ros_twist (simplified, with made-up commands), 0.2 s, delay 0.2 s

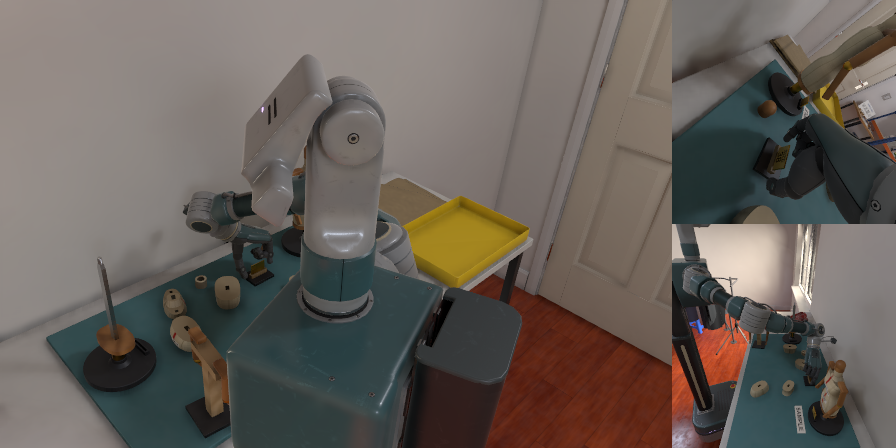R 479 -524 45, -21 0 -98, -33 -94 7, 41, tips 15 8 124, 15 85 125, 6 43 73, -10 41 64, -21 39 58. Base. Camera -131 436 891, 33 -78 -54, -90 -42 5

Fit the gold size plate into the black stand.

twist: {linear: {x: -0.031, y: -0.013, z: 0.100}, angular: {x: 0.18, y: 0.19, z: -0.07}}
gripper: {position: 0.041}
thumb: {thumb_x: 0.000, thumb_y: 0.000, thumb_z: 0.000}
index: {index_x: 0.000, index_y: 0.000, index_z: 0.000}
middle: {middle_x: 0.000, middle_y: 0.000, middle_z: 0.000}
ring: {ring_x: 0.000, ring_y: 0.000, ring_z: 0.000}
little: {little_x: 0.000, little_y: 0.000, little_z: 0.000}
cmd_vel: {linear: {x: 0.000, y: 0.000}, angular: {z: 0.00}}
